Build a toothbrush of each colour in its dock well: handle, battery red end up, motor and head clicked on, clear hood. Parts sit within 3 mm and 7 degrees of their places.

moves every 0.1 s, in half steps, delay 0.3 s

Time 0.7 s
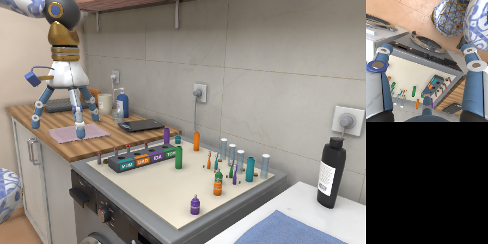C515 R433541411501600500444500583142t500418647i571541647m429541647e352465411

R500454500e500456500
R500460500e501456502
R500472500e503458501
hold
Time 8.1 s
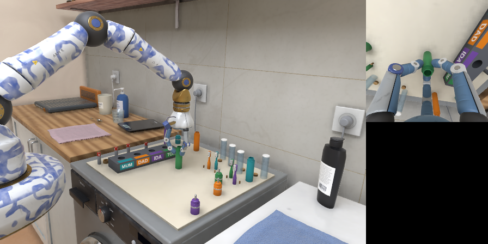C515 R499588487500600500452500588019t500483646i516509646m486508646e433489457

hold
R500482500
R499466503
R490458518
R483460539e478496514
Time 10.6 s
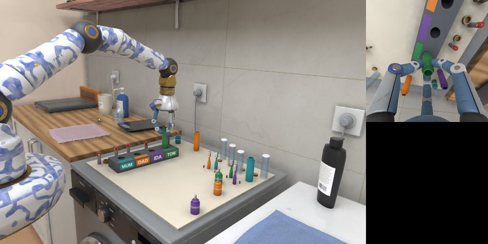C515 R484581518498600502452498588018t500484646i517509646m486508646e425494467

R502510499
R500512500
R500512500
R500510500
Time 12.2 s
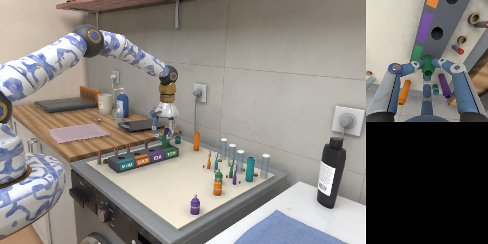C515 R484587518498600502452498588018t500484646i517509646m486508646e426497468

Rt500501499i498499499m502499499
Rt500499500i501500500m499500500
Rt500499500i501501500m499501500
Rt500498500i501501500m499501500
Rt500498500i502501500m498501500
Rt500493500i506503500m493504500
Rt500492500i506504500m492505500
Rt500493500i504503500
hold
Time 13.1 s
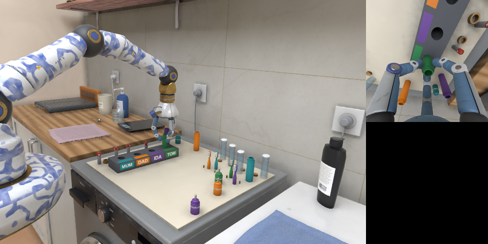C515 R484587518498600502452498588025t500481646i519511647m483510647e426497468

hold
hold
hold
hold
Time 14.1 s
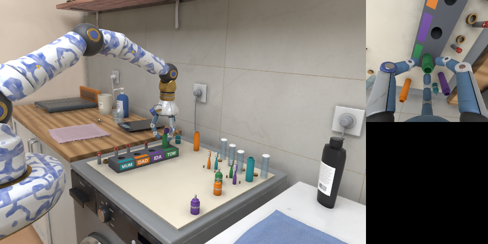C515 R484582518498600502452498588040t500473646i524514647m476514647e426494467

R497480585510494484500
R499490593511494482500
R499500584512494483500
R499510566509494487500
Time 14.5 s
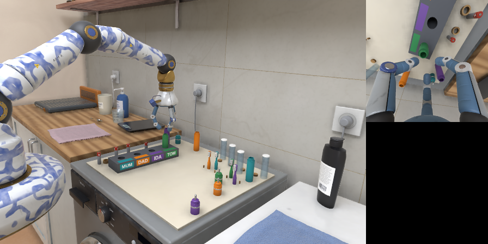C515 R484575527505600505450498587040t500473646i524514647m476514647e424496470

R500518539507496490500
R499522518
R500514504
hold
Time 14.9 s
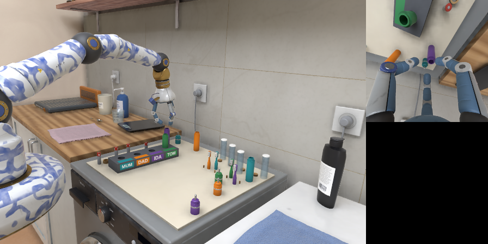C515 R484575543515598512446498584040t500473646i524514647m476514647e423504474

hold
R501518502
R501536502
R501544502
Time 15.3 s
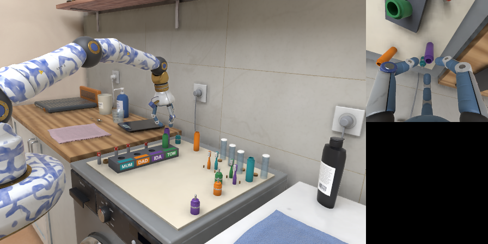C515 R484578545516598513446497584040t500473646i524514647m476514647e423505474

R498540501
R498530501
R500522500
R500512500
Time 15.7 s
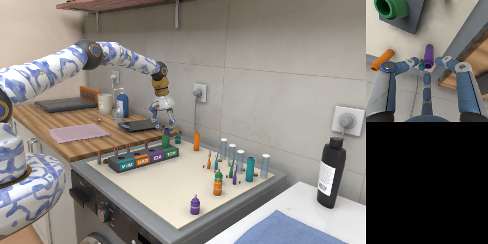C515 R484585545516598513446497584040t500473646i524514647m476514647e423508476

R499504498
hold
Rt500502501i497498500m503498500
Rt500504501i495497500m504497500
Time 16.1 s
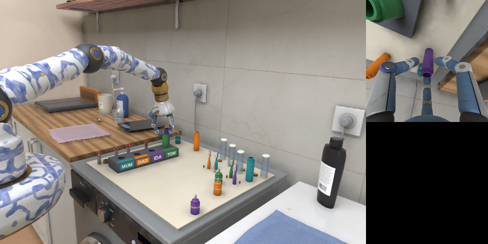C515 R484589545516598513446497584040t500473646i524514647m476514647e423509476

Rt500504500m504497500
Rt500506500i495497500m505497500
Rt500506500i495497500m505497500
Rt500505500i495497500m505497500
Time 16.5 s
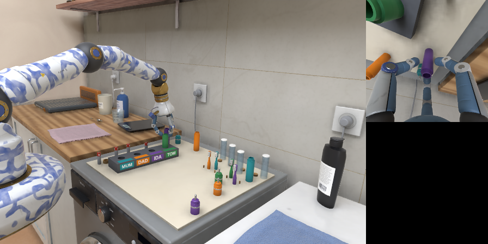C515 R484589545516598513446497584034t500475647i521512647m478513647e423509476

Rt500505500i495497500m505497500
Rt500501499i499499499m501499499
Rt500505498i494496497m506497497
Rt500509496i489493494m511494494
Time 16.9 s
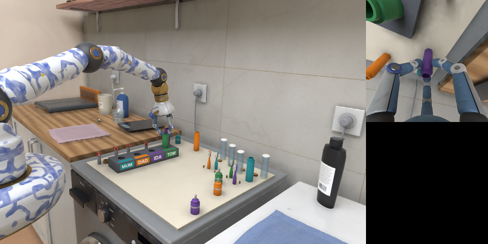C515 R484589545516598513446497584023t500481647i516510647m483510647e423509476

Rt500512495i485492492m514492493
hold
Ri486492492
hold
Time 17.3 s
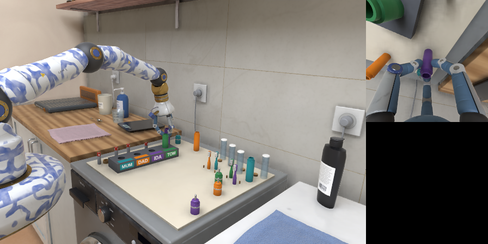C515 R484589545516598513446497584020t500482647i516509647m484509646e423509476

hold
R500482500
R499464498
R494444483
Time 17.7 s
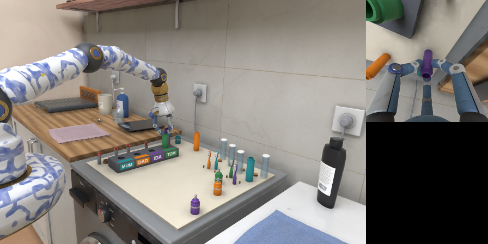C515 R484589545516598513446497584019t500483647i515509646m485509646e423509476

R489432466499500503500e475436483
R481424445e465414472
R476426432497500503500
R472434418495500504500
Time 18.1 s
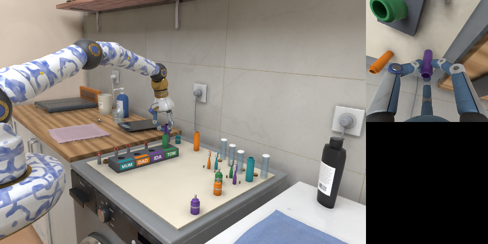C515 R483581543516598513446497584019t500483647i515509646m485509646e421501474

R469444413495500504500
R469462409495500504500
R469482409495500504500
R473516422495500504500
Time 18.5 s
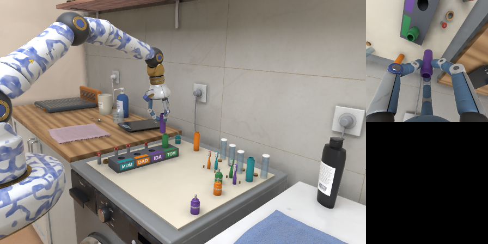C515 R478567528513598512446497584019t500483647i515509646m485509646e413481464

R480546441495500504500
R488562464
R494560483
R497546493i487491493
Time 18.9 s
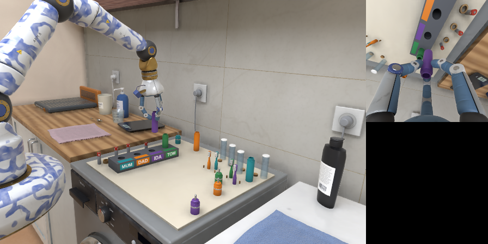C515 R472566511511599511447497584019t500483647i515509646m485509646e409472455

R499532498e502512514
R499516498e498508510
hold
R500500500
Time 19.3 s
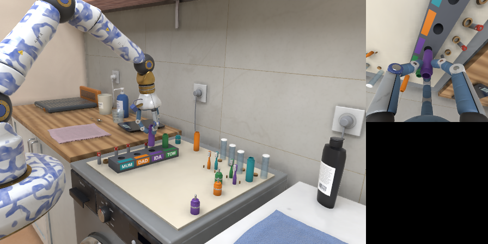C515 R471577507510599510447497585019t500483647i515509647m485509646e411474458

hold
hold
R500504500502500499500
R502508499501500497500
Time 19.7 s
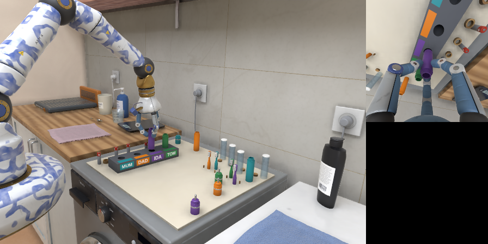C515 R471579507510599509447497585019t500483647i515509647m485509646e410475458

R503510501501500497500
R501510502
R500510500
R499512498
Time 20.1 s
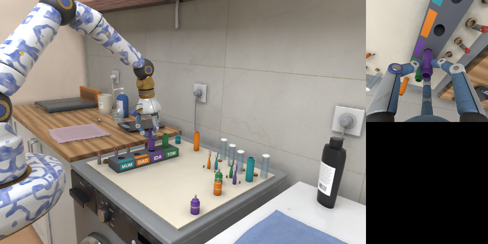C515 R472580508511599510447498584019t500483647i515509647m485509646e411475458

R500512500
R500510500
R500510500
R499512498
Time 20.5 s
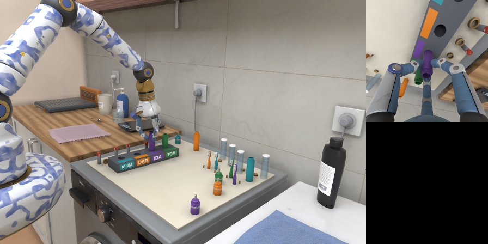C515 R472583508512599510447498584019t500483647i515509647m485509646e411476459

R500512500
R500510500
R500510500
R499512498
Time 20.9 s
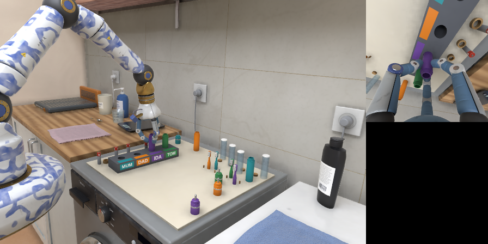C515 R471585508511599510447497584019t500483647i515509647m485509646e412477460

R499512498
R500510500
R500500500
hold
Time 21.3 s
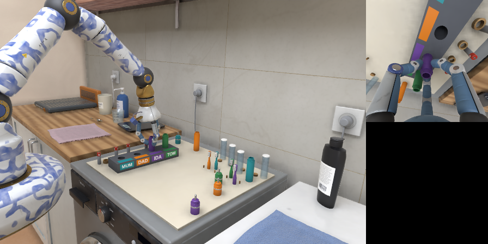C515 R471588508512599510447497585019t500483646i515509647m485509646e413478461

hold
hold
hold
hold
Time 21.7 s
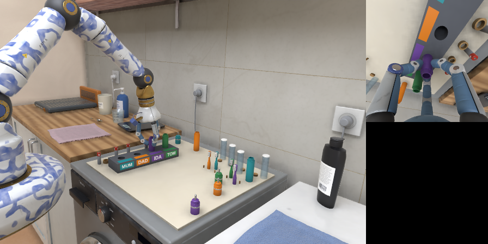C515 R471588508512599510447497584020t500482646i516509647m484509646e413478461

Rt500510495i487491493m511493494
Rt500505498i494496497m506497498
Rt500499500i500500501m500500501
Ri501501500m499501500
Rt500498500i501501500m499501500
Rt500498500i502501499m498501499
Rt500497500i503501500m497501500
Rt500492500i508504500m492504500
Ri507504500m494504500
Rm495503500
Rt500498500i502501500
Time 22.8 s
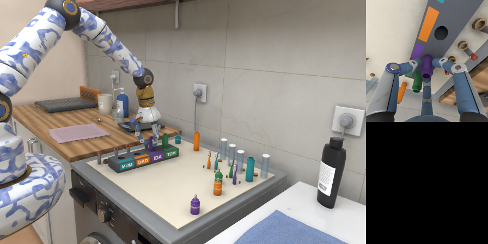C515 R471588508512599510447497584030t500477647i520511647m480511647e413478461

hold
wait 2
R500482500
R502464499
R502450499
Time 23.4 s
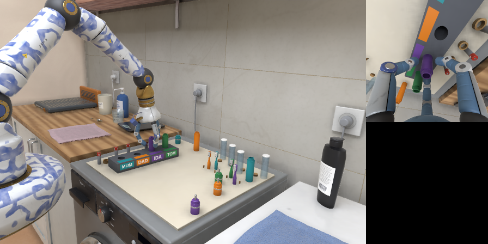C515 R471588508512599510447497584041t500472647i525514647m476514647e413478461

R507450497500502500500t500498500i501501500m499501500
R528456485504510500500
R556466472507518501500t500499500
R578474460512524501500
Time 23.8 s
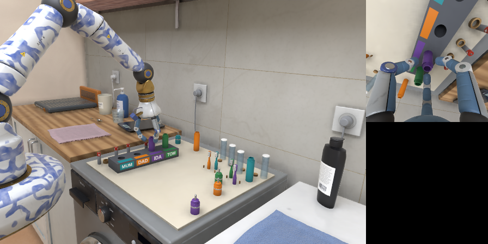C515 R472580507512599510447497585041t500472647i525514647m475514647e411474458

R591482454514528502500
R597486451514532502500
R598490449514532502500e550516484
R598494451515532500500
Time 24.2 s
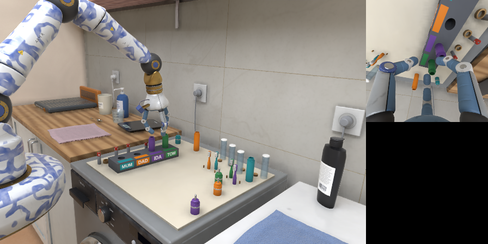C515 R484573501513598515459492591043t500470647i526515647m475515647e418473452

R599496448515532500500
R599496448516532501500
R599498448514532502500
R598500451513532500500
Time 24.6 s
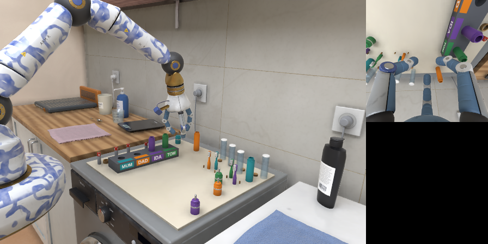C515 R505571491516596522481481596043t500470647i526515647m475515647e429477448

R598502451515532500500
R598502451515532500500
R598504449515532500500e557550476
R598506451515532500500
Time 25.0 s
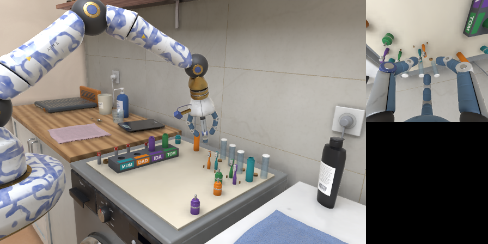C515 R525571480519594527503471596043t500471647i526515647m475515647e441484443

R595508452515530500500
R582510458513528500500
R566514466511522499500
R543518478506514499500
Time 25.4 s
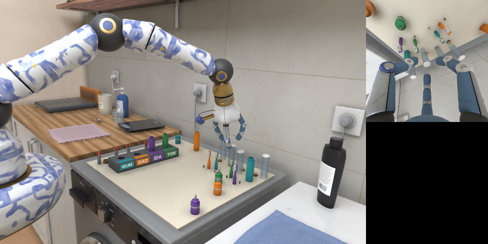C515 R546572470525591532525462589043t500471647i526515647m475515647e454497437

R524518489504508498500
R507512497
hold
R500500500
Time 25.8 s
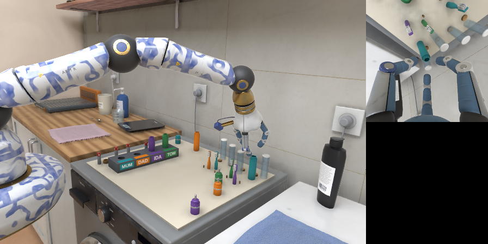C515 R558575464529589534537457582043t500471647i526515647m475515647e460506432

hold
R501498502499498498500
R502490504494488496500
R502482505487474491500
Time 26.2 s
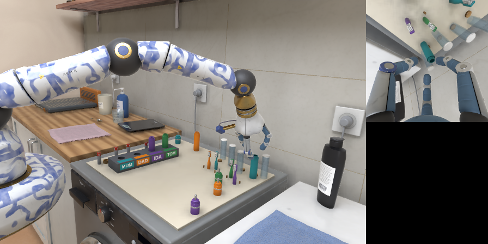C515 R559576463530589534537456582043t500471647i526515647m475515647e460506432

R505482506478458486500
R505484511472446482500
R508488512467438480500
R507492515466436478500
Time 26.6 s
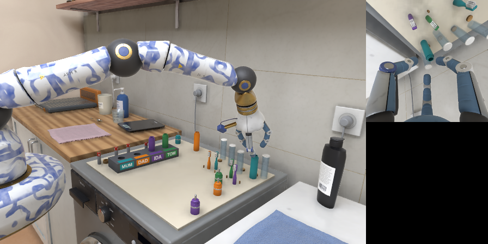C515 R559574464530590531519462590043t500471647i526515647m475515647e461507432

R504496514466436478500
R501500513466436478500
R503502512469438479500
R506504513469440481500
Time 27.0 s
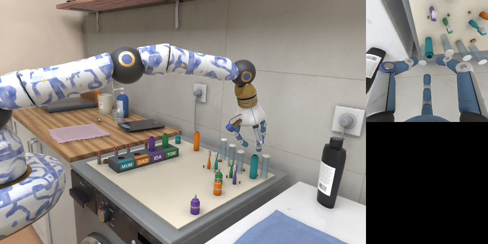C515 R560572467531592522472486595043t500471647i526515647m475515647e462512434

R508508512472448482500
R507512510478460486500
R505518506487474491500
R503520503493488494500
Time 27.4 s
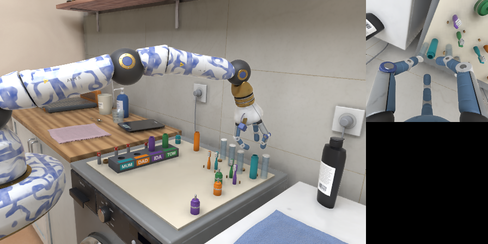C515 R562573469536592516435513575043t500471647i526515647m475515647e461513437

R503514501
R501504502500500500500
hold
hold
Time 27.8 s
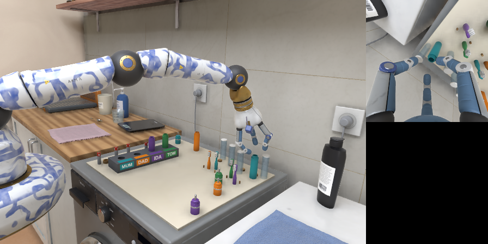C515 R562576470538591514427521566043t500471647i526515647m475515647e461514438

R500518500
R501536502
R501546502
R500542500e500518509
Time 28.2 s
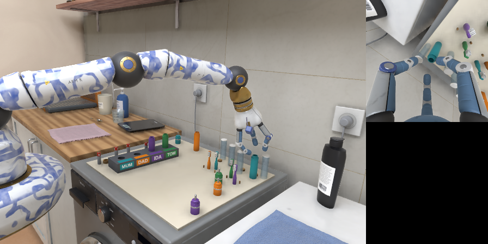C515 R563579470538591514427520566043t500471647i526515647m475515647e461515438

R500534500
R500522500
R500512500
hold
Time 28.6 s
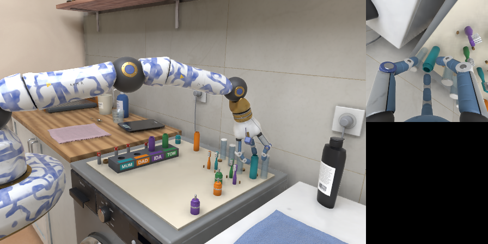C515 R563586470538591514427520566043t500471647i526515647m475515647e461519439

hold
Rt500503500i497498500m502498500
Rt500505500i495497500m504497500
Rt500505500m504497500
Rt500505500i495497500m505497500
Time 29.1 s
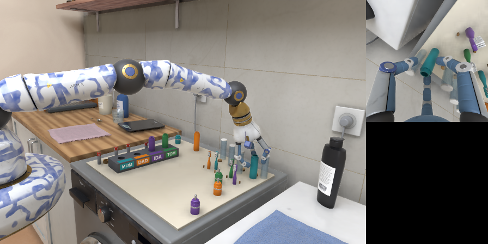C515 R563588470538591514427520566042t500471647i525515647m475515647e461519440

Rt500505500i495497500m505497500
Rt500505500i495497500m505498500
Rt500505500i495497500m505497500
Rt500505500i495497500m505497500
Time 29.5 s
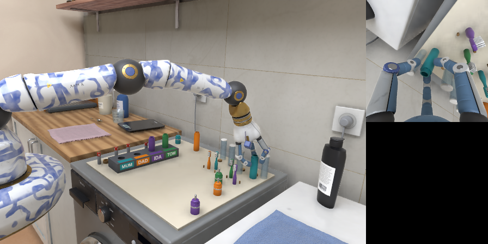C515 R563588470538591514427520566029t500478647i519511647m480511647e461519440

Rt500501499i498499499m502499499
Rt500505497i493496496m507496496
Rt500509495i488493493m512493493
Rt500511495i485492492m514492492
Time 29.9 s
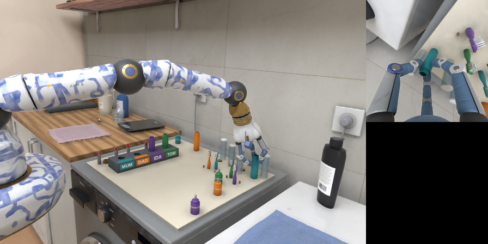C515 R563588470538591514427520566023t500481647i516510648m483510648e461519440

Ri486492492m513492493
Ri487492493
hold
hold
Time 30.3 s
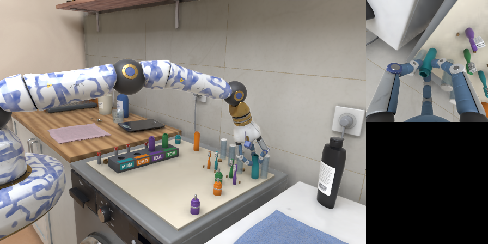C515 R563588470538591514427520566020t500482646i515509646m485510646e461519440

R500480500
R497458499
R494432501
R484414503
R466404507
R444406508501502502500
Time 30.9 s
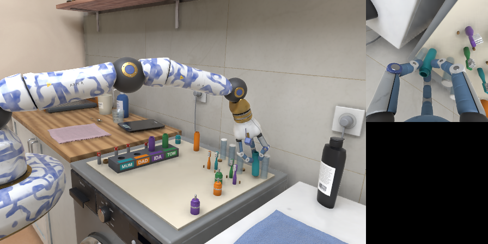C515 R562582470538591514427520566020t500482646i515509646m485510646e460515439

R423420509499504503500m511491494
R407436512499504503500
R395454515499504503500e409404522
R388470516500504504500e407418518
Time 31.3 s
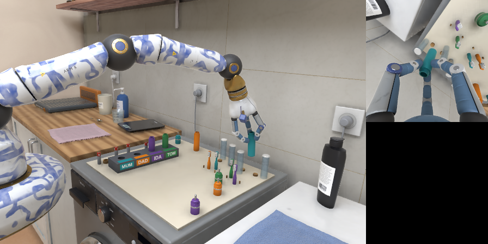C515 R554563472538591514428520567020t500482646i515509646m485510646e450495442

R386484515500504504500
R386492515498504505500
R386500515498506505500
R386506515500506504500
